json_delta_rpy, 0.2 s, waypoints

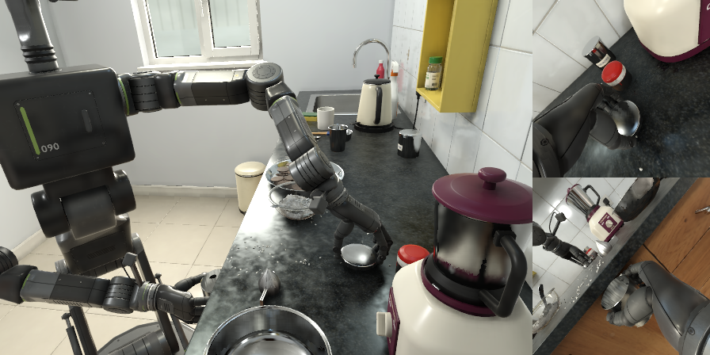R 394 190 853, 3 100 -9, 100 -3 0, 68, tips 15 6 124, 21 88 125, 4 89 125, -12 90 122, -28 89 109. L 588 443 933, 0 0 -100, -71 -70 0, 72, tips 15 -2 124, 22 -89 125, 4 -89 125, -13 -82 121, -28 -84 109. Camera 980 -40 1410, -76 50 -42, 57 82 -6

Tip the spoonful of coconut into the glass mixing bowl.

{"right": {"position": {"x": -0.1, "y": 0.1, "z": 0.4}, "grip": 0.55, "thumb": {"thumb_x": 0.9, "thumb_y": 21.8, "thumb_z": -1.2}, "index": {"index_x": -0.3, "index_y": -12.1, "index_z": 0.0}, "middle": {"middle_x": 0.4, "middle_y": -6.3, "middle_z": -1.1}, "ring": {"ring_x": -0.2, "ring_y": -3.3, "ring_z": 0.3}, "little": {"little_x": 0.0, "little_y": 0.1, "little_z": 0.3}}, "left": {"position": {"x": -0.1, "y": -0.2, "z": 0.4}, "grip": 0.59, "thumb": {"thumb_x": 1.4, "thumb_y": -31.3, "thumb_z": -2.2}, "index": {"index_x": -0.9, "index_y": 17.9, "index_z": -1.0}, "middle": {"middle_x": -0.4, "middle_y": 8.8, "middle_z": -0.7}, "ring": {"ring_x": 0.1, "ring_y": 3.4, "ring_z": -0.7}}}
